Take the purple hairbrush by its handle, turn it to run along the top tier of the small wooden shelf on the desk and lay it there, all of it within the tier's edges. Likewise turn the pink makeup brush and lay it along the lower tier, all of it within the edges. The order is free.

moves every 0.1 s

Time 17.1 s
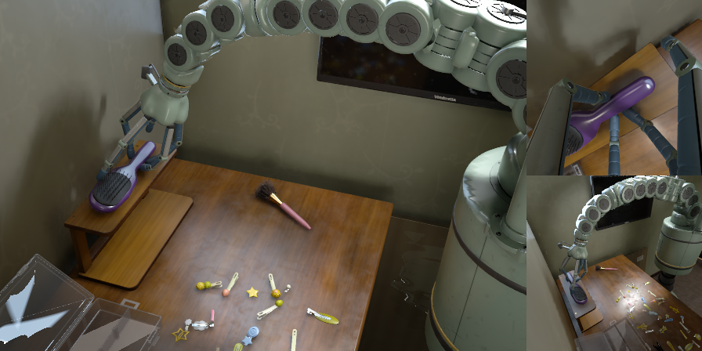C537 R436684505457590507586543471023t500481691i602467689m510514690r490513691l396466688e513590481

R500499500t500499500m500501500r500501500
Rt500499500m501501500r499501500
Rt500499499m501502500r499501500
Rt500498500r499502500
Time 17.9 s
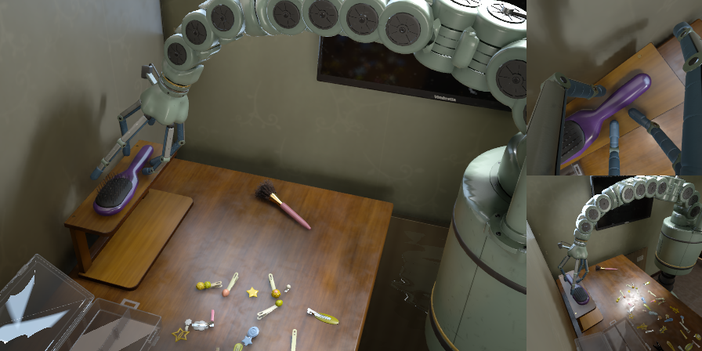C537 R436683505457590506586543471045t500470691i618462681m516523691r483523691l379461679e513590481

Ri514495489l489496491
R501499500i512496491l493498494e498496497
R501498500i507498494l496499496e498496498
R501497499i504499497e499496498
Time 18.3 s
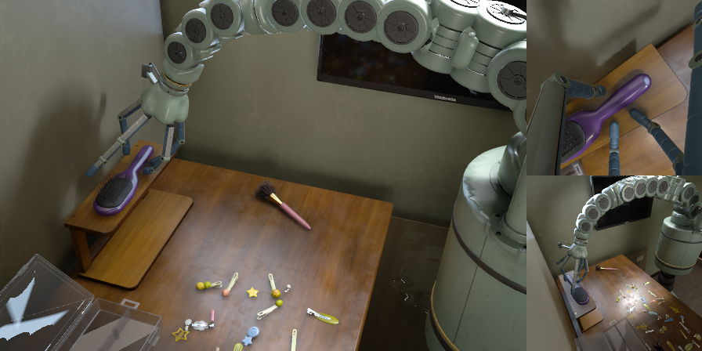C537 R436683505457590506586543471048t500470691i637455667m518524692r482524691l363455667e513589481

R502497499e500496499
R501496498i504499496e500495498
R501496500i503499497
hold
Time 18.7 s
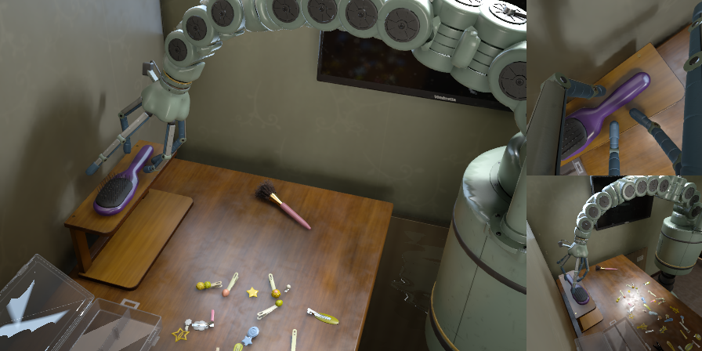C537 R437682505457590506586543471048t500470691i636456668m518524692r482524691l362455666e513587480

R499499500i503499497
hold
hold
R507493499500499499500
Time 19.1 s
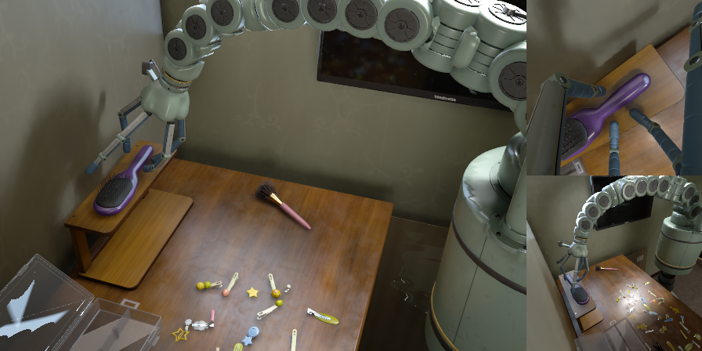C537 R436681505457590506586543471048t500470691i636456668m518524692r482524691l362455666e513587480

R516486499500497499500
R529483501501492499500
R541489503503488499500
R549497507504484502500
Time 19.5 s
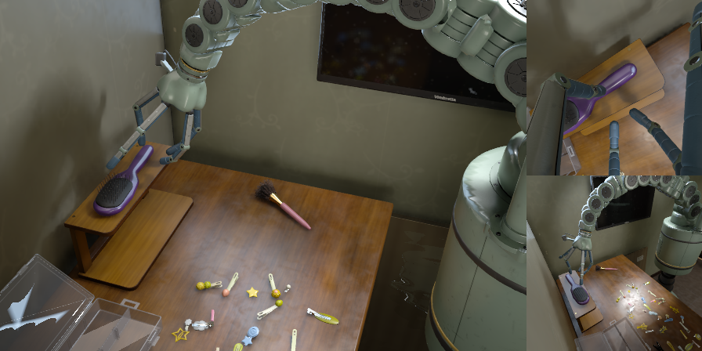C537 R447676505457590504588543481048t500470691i636456668m518524692r482524691l362455665e520576481

R554506509505482504500
R554512510505482504500
R551515508506482504500
R550519509506482502500
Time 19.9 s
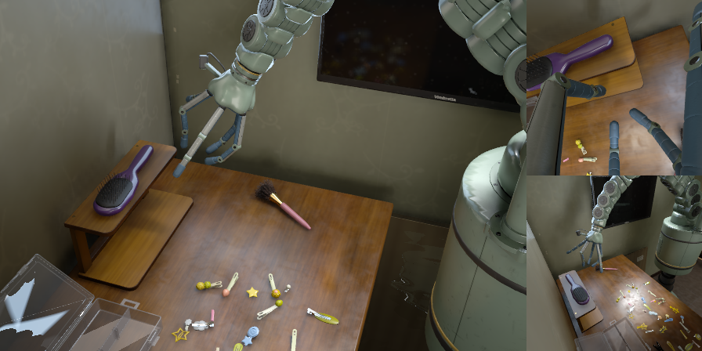C537 R469679508450587500587549506048t500470691i636456668m518524692r482524691l362455665e537571491

R551522510507482500500
R549522512509482498500
R548524509508482496500
R543524509508483493500
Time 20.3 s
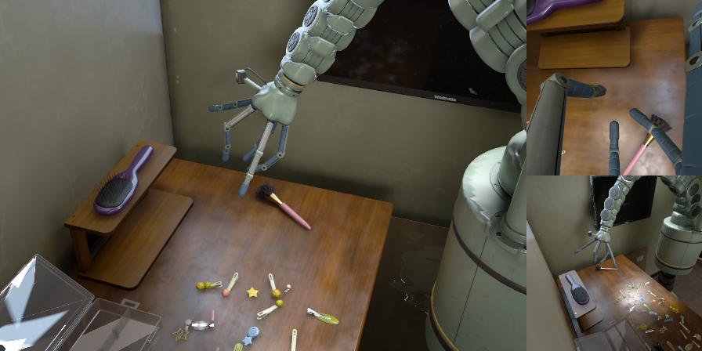C537 R489689512451587496582547533048t500470691i636456668m518524692r482524691l362455665e554576502

R537523509508485489500
R534524507507485487500
R532527507506485488500
R530530506506487491500
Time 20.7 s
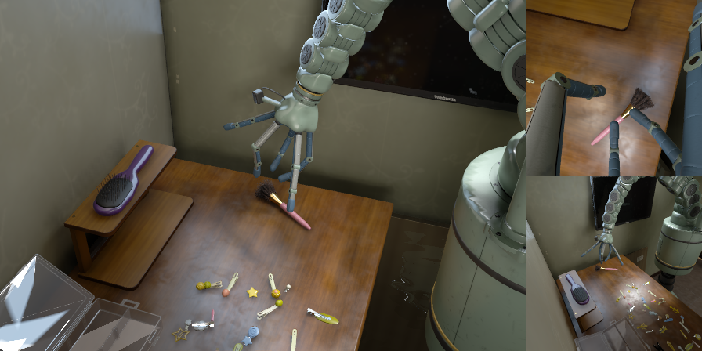C537 R505699515466594496577530556048t500470691i636456668m518524692r482524691l362455665e553579504

R526532505505489494500
R518531504503492497500
R511528504
R505518501
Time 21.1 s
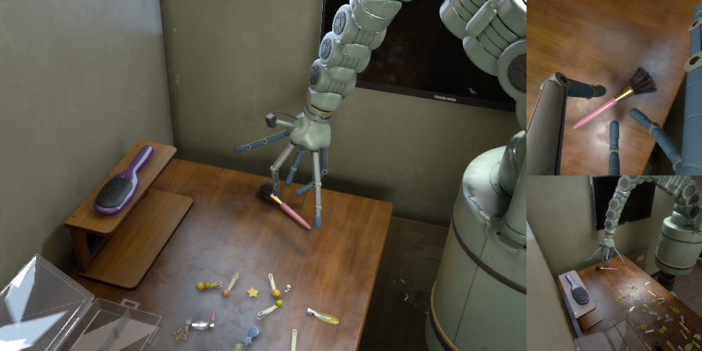C537 R514712517471596497571524566048t500470691i636456668m518524692r482524691l362455665e555589508

hold
hold
hold
R500500501
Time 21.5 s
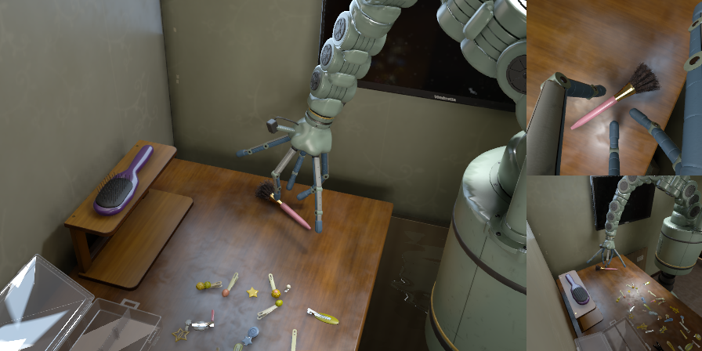C537 R514714517471596497572524565048t500470691i636456668m518524692r482524691l362455665e555590508

hold
R500501500t500502500i502499498m498498500r501498500
R499503498t500505500m497496500r503496500
R498507497m497496500
R499511497t500505500m497496500r503496500
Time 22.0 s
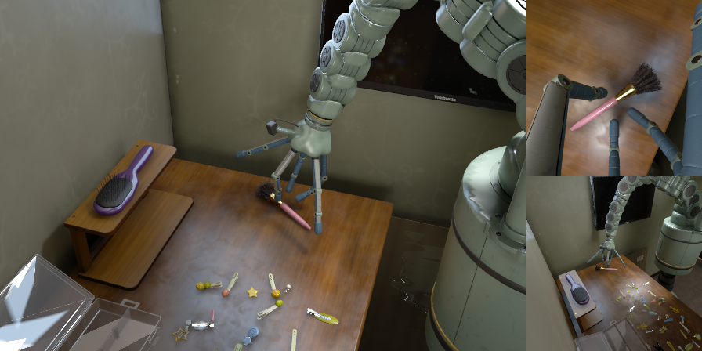C537 R514715517471596497572524565041t500474691i637455667m516521692r484522691l362455665e554592507

R500513498t500503499m498498499r501498499
R500512499t500510497i498501502m494492497r506492497l505502504
R500511499t500501500i501500499m499499500r501499500l499500500
R500509499t500506499i499500501m496495499r503495499l503501503
